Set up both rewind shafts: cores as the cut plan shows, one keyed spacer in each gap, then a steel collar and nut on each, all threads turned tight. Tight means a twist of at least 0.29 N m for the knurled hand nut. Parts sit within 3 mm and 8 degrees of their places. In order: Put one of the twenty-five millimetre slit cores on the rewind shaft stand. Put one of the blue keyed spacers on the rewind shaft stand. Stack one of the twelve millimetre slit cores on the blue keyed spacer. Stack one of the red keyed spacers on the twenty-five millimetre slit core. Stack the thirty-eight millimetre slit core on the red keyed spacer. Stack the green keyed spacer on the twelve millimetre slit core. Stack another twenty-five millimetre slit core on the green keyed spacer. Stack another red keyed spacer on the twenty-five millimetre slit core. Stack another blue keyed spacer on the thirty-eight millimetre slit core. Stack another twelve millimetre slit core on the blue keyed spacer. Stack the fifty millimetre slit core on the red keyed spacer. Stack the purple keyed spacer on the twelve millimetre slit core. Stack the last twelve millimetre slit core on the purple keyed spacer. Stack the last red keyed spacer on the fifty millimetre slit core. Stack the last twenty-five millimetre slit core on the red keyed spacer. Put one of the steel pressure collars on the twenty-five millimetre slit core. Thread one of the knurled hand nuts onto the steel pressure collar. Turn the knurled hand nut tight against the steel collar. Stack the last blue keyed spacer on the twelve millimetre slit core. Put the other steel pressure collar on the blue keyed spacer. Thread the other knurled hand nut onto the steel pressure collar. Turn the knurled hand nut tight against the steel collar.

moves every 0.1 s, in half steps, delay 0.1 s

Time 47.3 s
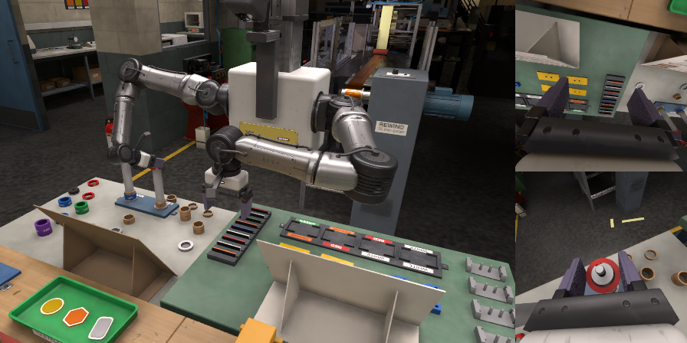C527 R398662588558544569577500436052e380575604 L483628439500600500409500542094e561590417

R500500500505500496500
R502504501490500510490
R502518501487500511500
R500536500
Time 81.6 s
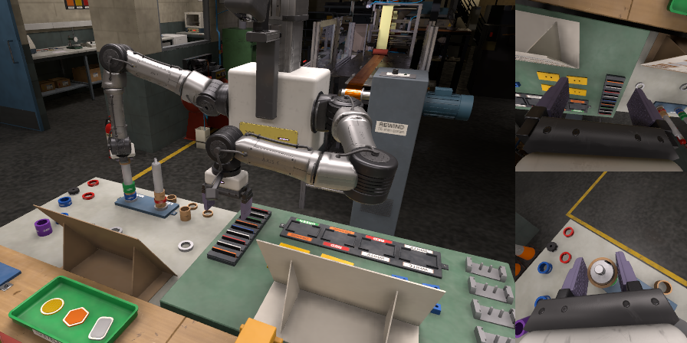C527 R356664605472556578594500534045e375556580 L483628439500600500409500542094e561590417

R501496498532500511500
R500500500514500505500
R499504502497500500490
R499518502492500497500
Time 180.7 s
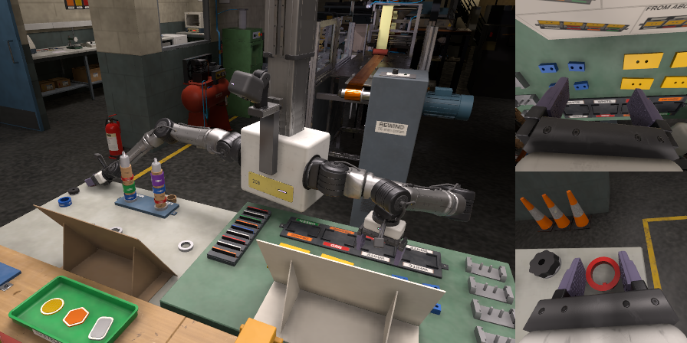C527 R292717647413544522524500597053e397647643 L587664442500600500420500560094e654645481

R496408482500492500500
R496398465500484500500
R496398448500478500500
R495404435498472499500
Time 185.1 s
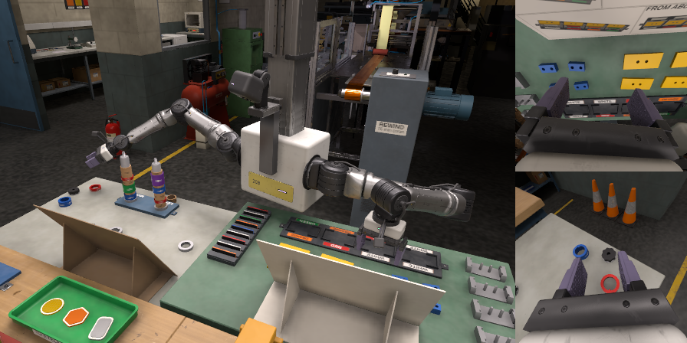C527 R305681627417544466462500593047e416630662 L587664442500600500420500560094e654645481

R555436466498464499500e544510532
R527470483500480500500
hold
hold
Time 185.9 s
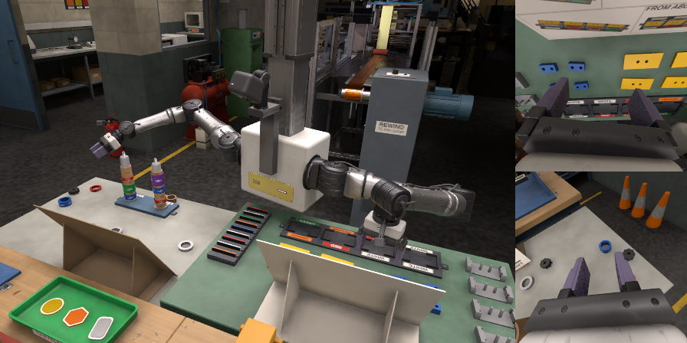C527 R315670622429546447440500580042e424632669 L587664442500600500420500560094e654645480

R464588536519486477500
R467600535518486479500
R469602532517488483500
R472600522514492488500
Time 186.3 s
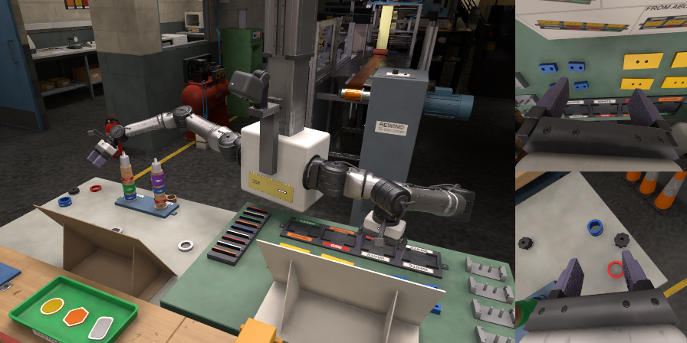C527 R307687629444564447432500573067e413639661 L587664442500600500420500560094e654645480

R477596511509496491500
R482582501505498496500
R488562496
R494534498
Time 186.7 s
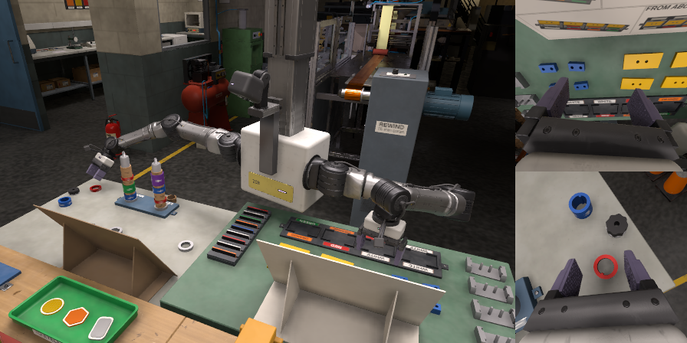C527 R302706632451570449428500569068e402647651 L587664442500600500420500560094e654645480

hold
hold
R500500500
hold
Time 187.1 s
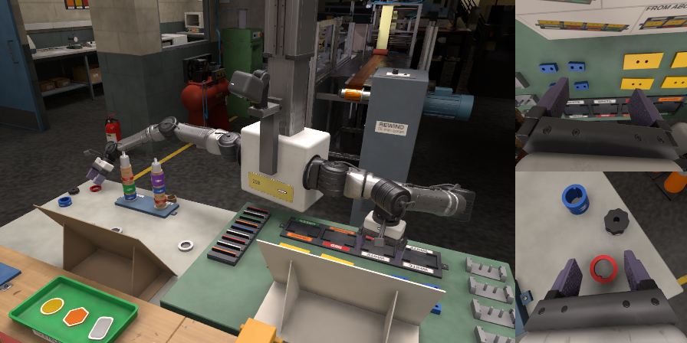C527 R302710631450570449428500570068e401648648 L587664442500600500420500560094e654645480

hold
hold
R498500499
hold
hold
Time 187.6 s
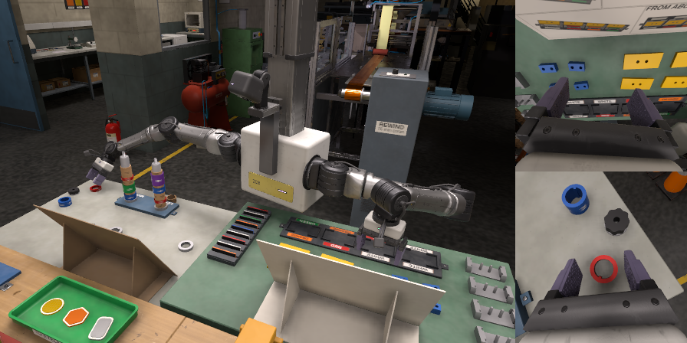C527 R302710631450571449428500570068e401648648 L587664442500600500420500560094e654645480

hold
R498512499500500500497
R496522495
R496530492500502500500
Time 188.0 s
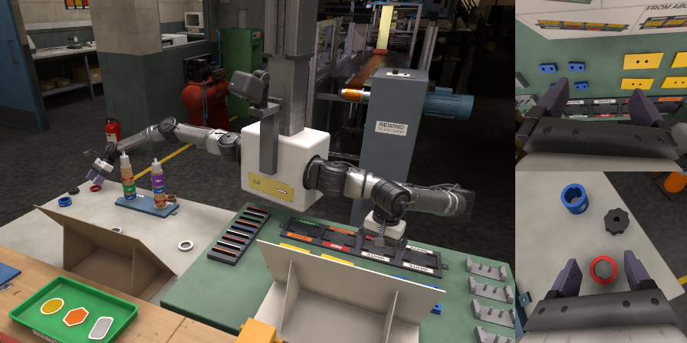C527 R301712631450571449428500570068e400648648 L587664443500600500420500560094e654645480

R495530494
R495526496
R496520495
R497510498
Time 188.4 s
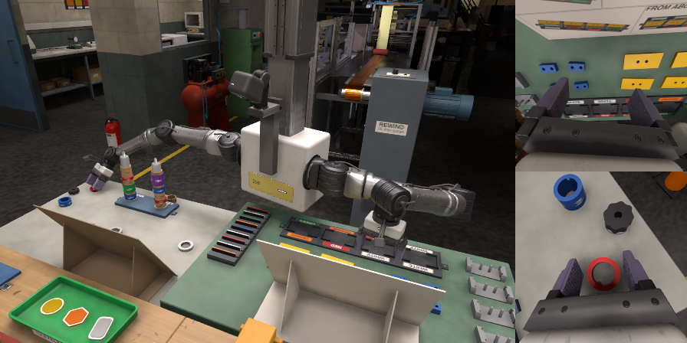C527 R300717629450570450429500570065e398651644 L587664442500600500420500560094e654645480

hold
hold
R502500501500500500477
hold
R500500500
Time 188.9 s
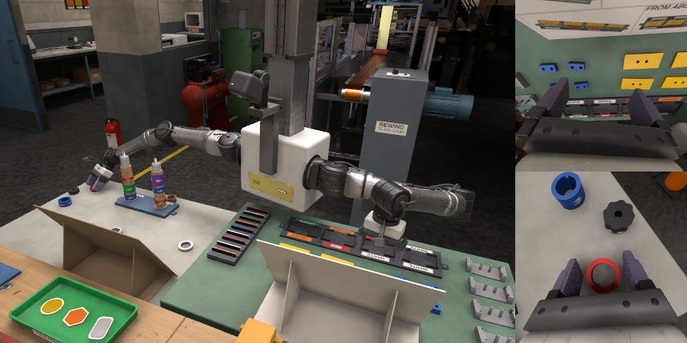C527 R300718629450570450429500570065e397651643 L587664442500600500420500560094e654645480

hold
hold
hold
R500496500
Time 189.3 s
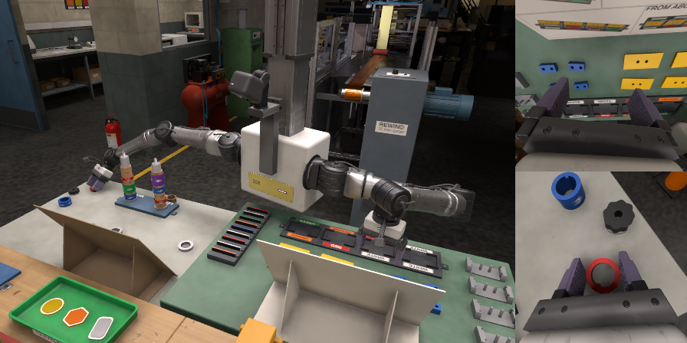C527 R300718629450570450429500570053e397651643 L587664442500600500420500560094e654645480

R500472500
R501442498
R511416495500494500500
R523402489498486499500
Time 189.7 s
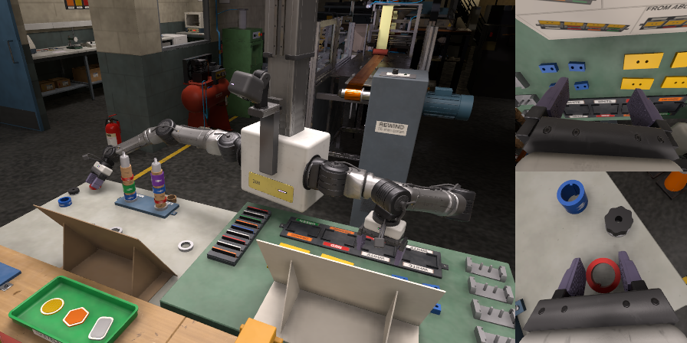C527 R300713629450570450429500570053e399649646 L587664442500600500420500560094e654645480

R536400482498480499500
R546402471500474500500e541478545
R554406467500470500500
R556408467498466499500
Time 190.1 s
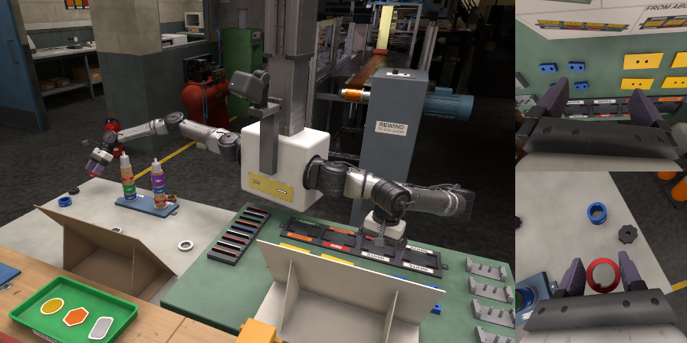C527 R307693626457571444421500561053e407643656 L587664442500600500420500560094e654645481

R559410466498466499500
R560412465498466499500
R564416463498464499500
R569420459498462499500
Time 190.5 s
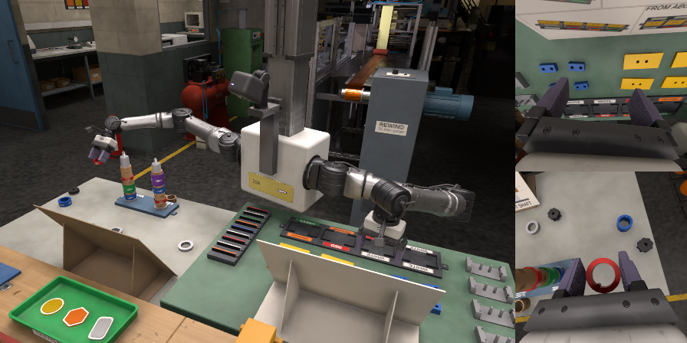C527 R319674619470571436409500542053e413639662 L587664442500600500420500560094e654645480

R573424457498462499500
R577430455500462500500e518494513
R583436454500460500500e516498512
R587442452498460499500e515498511
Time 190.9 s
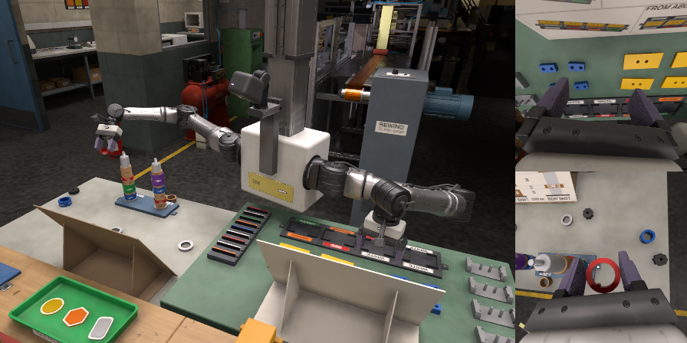C527 R333658611487571431402499517053e417637665 L587664442500600500420500560094e654645480

R588456450500464497500e515498511
R585474451500470497500e518500513
R569498459498478499500
R550516472497486498500
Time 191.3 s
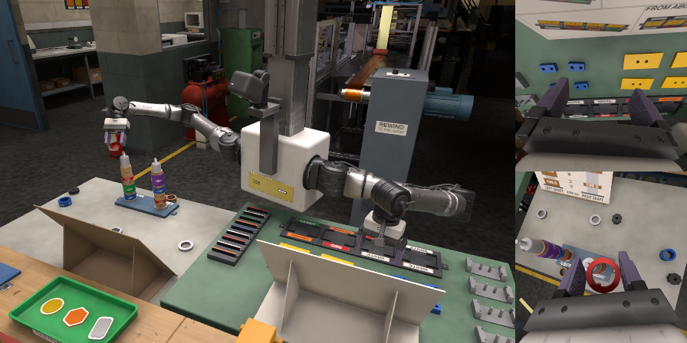C527 R351649602504572430400499494053e421636667 L587664442500600500420500560094e654645480

R525518486
hold
R501500498500498500500
hold
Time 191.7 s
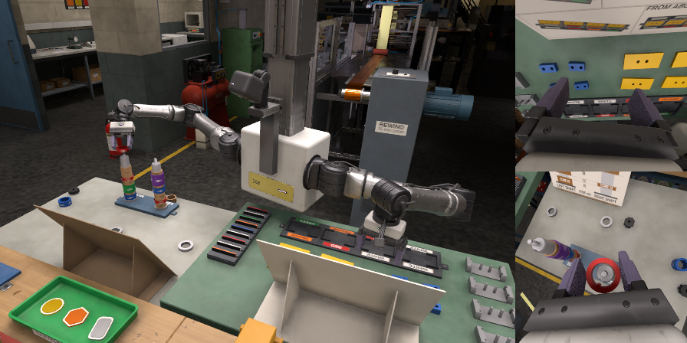C527 R357652598509571430401500488053e423637669 L587664442500600500420500560094e654645481

R500502500
R500514500
R498526499
R500532500
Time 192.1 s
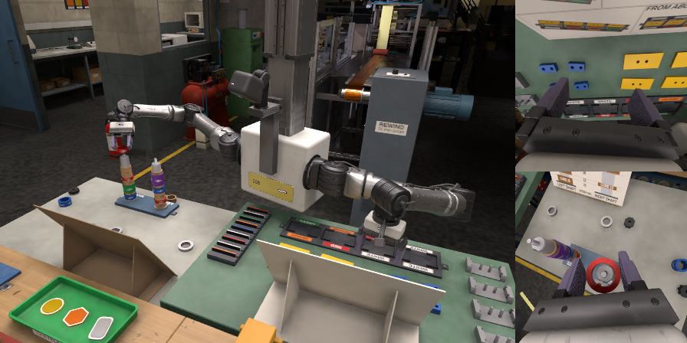C527 R357652598509571430401500487053e423637669 L587664442500600500420500560094e654645481

R500532500
R500526500
R500520500
R500514500
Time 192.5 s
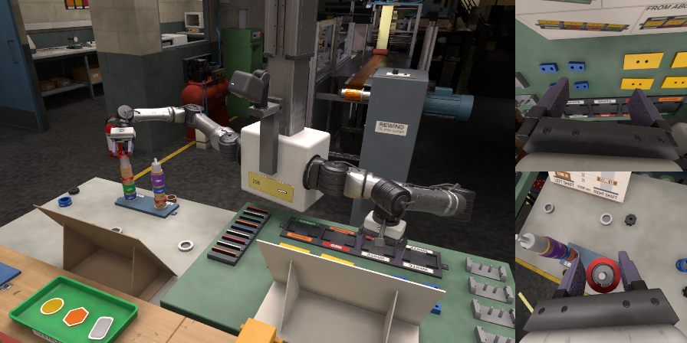C527 R357659598509571430401500487053e424637670 L587664442500600500420500560094e654645481

R500516500
R500528500
R500538500
R498538499
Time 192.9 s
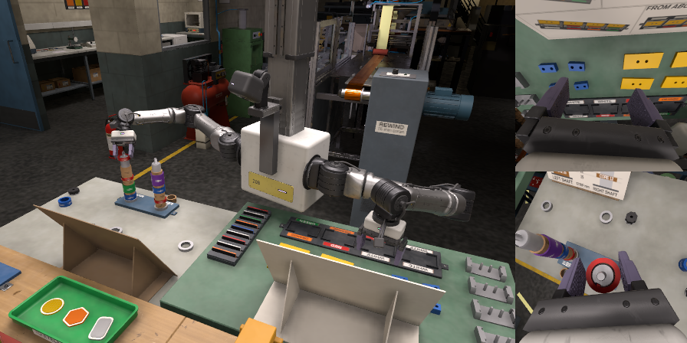C527 R357663598509571430401500487053e424637670 L587664442500600500420500560094e654645481

R498532499
R498524499
R500516500500500500519
R500508500
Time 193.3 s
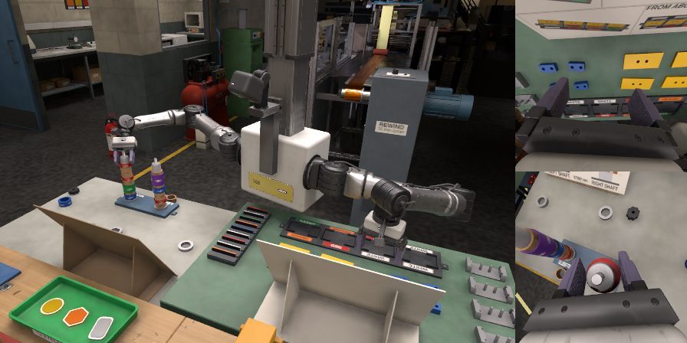C527 R357670598509571430401500487053e424638670 L587664443500600500420500560094e654645481

hold
hold
hold
hold
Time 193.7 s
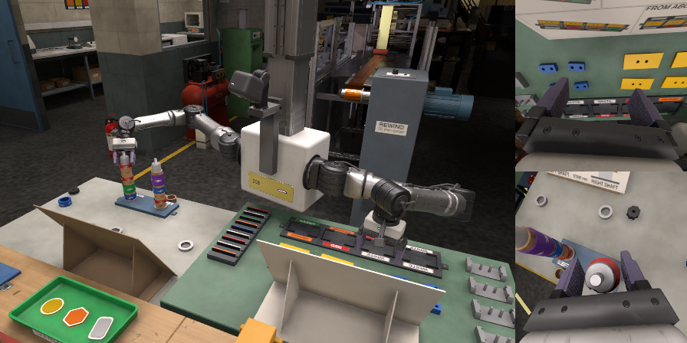C527 R357671598509571430401500487063e425638670 L587664442500600500420500560094e654645481

hold
hold
hold
R496488522
R493474547
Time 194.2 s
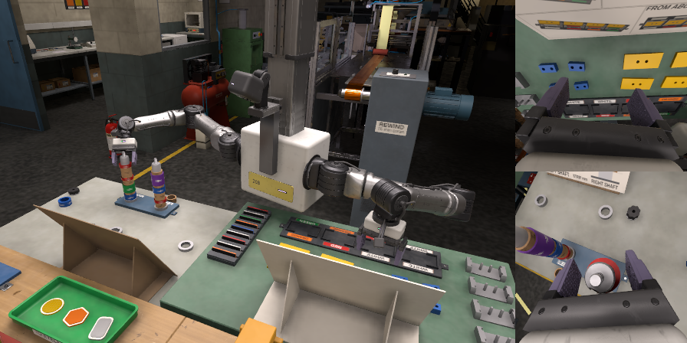C527 R357671598509571430401500487072e424638670 L587664442500600500420500560094e654645481

R493460571
R490452575e516500509
R487440542e498500499
R482430497
